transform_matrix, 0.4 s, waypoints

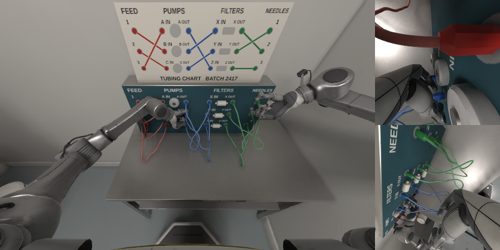R 540 -260 380, 9 100 0, 0 0 -100, 17, tips 16 27 122, 18 74 124, 7 47 80, -11 44 71. L 696 4 179, 56 -80 -22, 8 -21 97, 17, tips 16 -27 122, 17 -74 124, 7 -47 78, -11 -45 68. Base. Head 0 46. Camera 136 -2 684, 69 0 -72, 0 -100 0
right matrix: 0.996 -0.004 0.086 0.540 -0.086 0.004 0.996 -0.260 -0.004 -1.000 0.004 0.380; gripper: 0.017; thumb: 0.016 0.027 0.122; index: 0.018 0.074 0.124; middle: 0.007 0.047 0.080; ring: -0.011 0.044 0.071
left matrix: 0.823 0.079 0.563 0.696 0.566 -0.213 -0.797 0.004 0.057 0.974 -0.220 0.179; gripper: 0.017; thumb: 0.016 -0.027 0.122; index: 0.017 -0.074 0.124; middle: 0.007 -0.047 0.078; ring: -0.011 -0.045 0.068
base: 0.000 0.000 0.000
head: 0.001 0.802

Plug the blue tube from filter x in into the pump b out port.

right index: 0.018 0.074 0.123; middle: 0.006 0.047 0.079
left matrix: 0.823 0.079 0.563 0.680 0.566 -0.213 -0.797 0.016 0.057 0.974 -0.220 0.182; middle: 0.007 -0.047 0.079; ring: -0.011 -0.043 0.071
